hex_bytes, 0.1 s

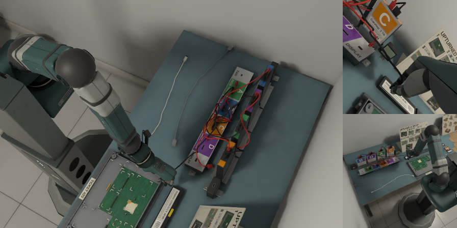R -113 1341 403, 0 99 -16, 88 -7 -47, 0, tips 16 36 126, 16 54 126, 6 45 63. Base. Camera 1431, -7 89 45, 100 7 0

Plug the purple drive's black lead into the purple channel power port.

8068037FA800800800FF3800800800800800800800800800806800801
